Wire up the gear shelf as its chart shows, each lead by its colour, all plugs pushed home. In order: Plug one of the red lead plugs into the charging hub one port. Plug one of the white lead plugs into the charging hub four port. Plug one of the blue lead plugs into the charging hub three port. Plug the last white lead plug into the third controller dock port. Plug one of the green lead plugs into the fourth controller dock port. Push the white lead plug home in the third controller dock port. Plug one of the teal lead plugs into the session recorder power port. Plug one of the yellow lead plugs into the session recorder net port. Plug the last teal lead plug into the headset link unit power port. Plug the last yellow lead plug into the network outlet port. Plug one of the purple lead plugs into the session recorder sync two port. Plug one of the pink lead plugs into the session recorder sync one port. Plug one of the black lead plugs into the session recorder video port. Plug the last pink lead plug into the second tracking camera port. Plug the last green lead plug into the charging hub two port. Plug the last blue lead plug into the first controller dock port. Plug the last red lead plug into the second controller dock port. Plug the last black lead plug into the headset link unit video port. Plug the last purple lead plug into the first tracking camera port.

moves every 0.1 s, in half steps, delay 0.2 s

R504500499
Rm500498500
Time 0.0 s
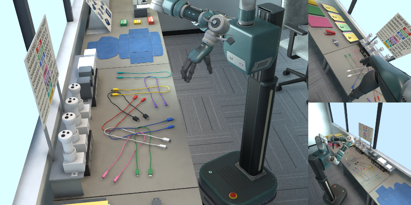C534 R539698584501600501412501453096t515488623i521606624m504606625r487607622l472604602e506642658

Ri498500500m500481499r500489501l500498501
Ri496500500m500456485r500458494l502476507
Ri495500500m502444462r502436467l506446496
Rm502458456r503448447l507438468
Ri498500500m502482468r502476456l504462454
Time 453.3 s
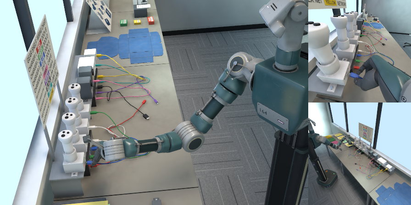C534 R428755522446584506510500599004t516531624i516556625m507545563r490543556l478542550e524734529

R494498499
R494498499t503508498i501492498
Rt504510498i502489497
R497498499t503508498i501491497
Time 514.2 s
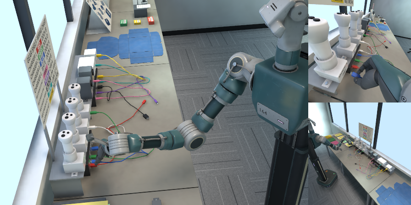C534 R431755524452588499498500600003t517533625i516558626m507545562r490543556l478542551e527737534

hold
Rt500509498m500500501
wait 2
R491500494501504497500
R479500490500508493500
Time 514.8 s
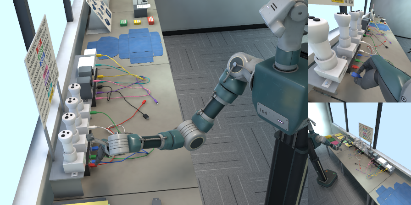C534 R431755524452588499498500600003t517533625i516558626m507545563r490543556l478542551e527737534

R479498490500508493500
R488498493
R496498498
hold
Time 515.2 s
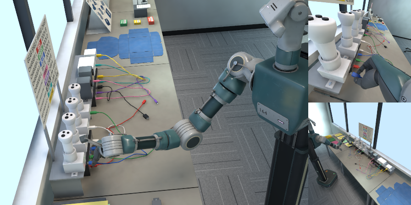C534 R427756522455590501502500600003t517533625i516558626m507545563r490543556l478542551e522732531

hold
hold
R503498501500502500500
R501498502500506500500
R498498501500506500500
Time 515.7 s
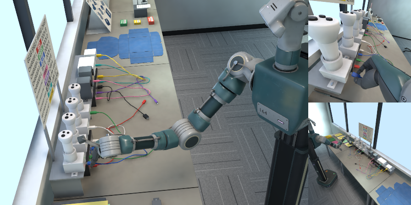C534 R426756522456590501502500600003t517533625i516558626m507545563r490543556l478542551e521732530

hold
R497496499
R497498499
R497498499
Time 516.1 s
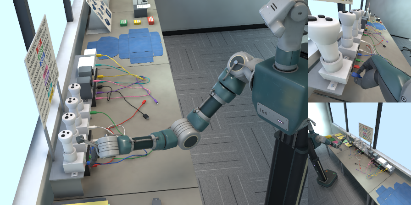C534 R426756522456590503505500600003t517533625i516558626m507545563r490543556l478542551e520730529

hold
R500498500t501510497i502489496
Rt501512496i502487495
R500498500t501513496i502486495
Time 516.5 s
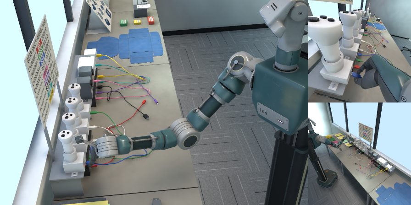C534 R425756522456590503505500600003t516534625i516558626m507545563r490543556l478542551e520730529

Rt502515495i503484494
Rt502517494i503482493
Rt503518493i504480492
hold
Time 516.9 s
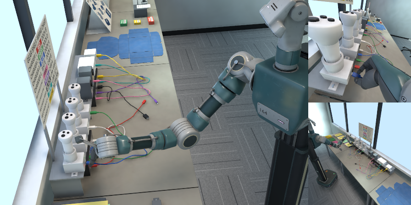C534 R425756522456590503505500600002t515534625i516558626m507545563r490543556l478542551e520730529

Ri503481492
R503498498t503517494i499480491
hold
R502498496t506516495i498480491m500500499
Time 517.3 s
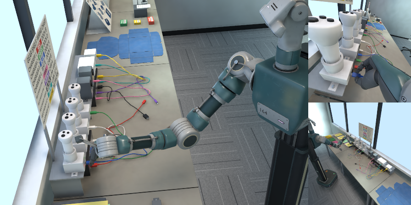C534 R425756523456590503506500600000t514536624i522558626m507545563r490543556l478542551e520730529

Rt508514496
R499498498t509509498i494487495
Rt508507498i496491497
R498498501t508510498
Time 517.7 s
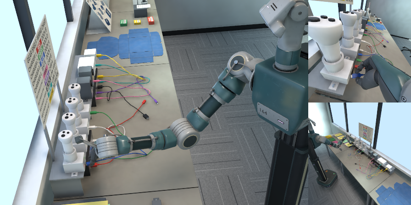C534 R425756522456590503505500600000t512535624i522556625m507545562r490543556l478542551e520730529

R498498501t508513496i501489496
Rt503510497i501492497
Rt502510497i501490497
Rt501511497i501488496
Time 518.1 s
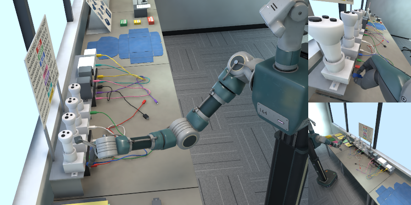C534 R424756522456590502505500600003t517533625i516558626m507545562r490543556l478542551e519729528

Rt501513496i502486495
Rt501511497i502488496
R507498500t501508498i501490497
R532508505500494500500
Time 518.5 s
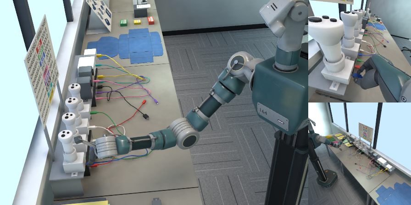C534 R424756522456590503505500600002t517534625i516558626m507545562r490543556l478542551e519729528

R559520509502486499500
R559538513502474499500t501510497i502490496
R543550514500464500500t501512496i502488495e556550562
R530558516499460498500t500510497i501490496e551540569
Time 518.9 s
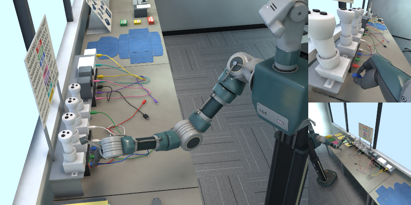C534 R430758523456590501500499600003t518533625i516558626m507545562r490543556l478542551e525735532

R527558516501460497500t499509497i501491497
R530554516502460499500
R533552517500458500500m500500501
R529550514500464500500
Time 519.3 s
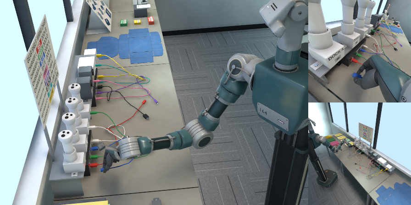C534 R438770526459590489473500596003t518533625i516557625m507545562r490543556l478542551e537744545

R524546511500470500500
R514540507500480500500
R508532504
R504520499500498500500
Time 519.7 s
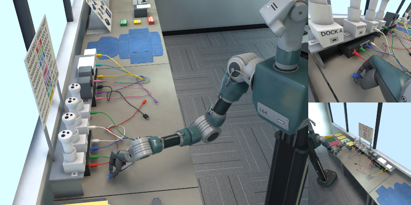C534 R444781529464591478448500585003t517533624i516558626m507545563r490543556l478542551e547748558

R503508498
R503502501
hold
hold
